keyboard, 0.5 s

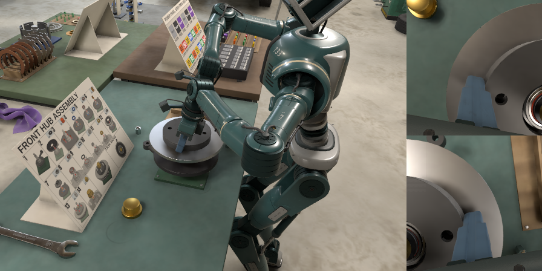R -2 685 1084, -24 97 9, 17 -5 98, 0. L -30 685 910, -25 97 0, 15 4 99, 0. Base. Camera 845, 3 57 82, 100 -6 0

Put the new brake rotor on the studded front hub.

R> a1 f2 w1 L> a1 f2 w2
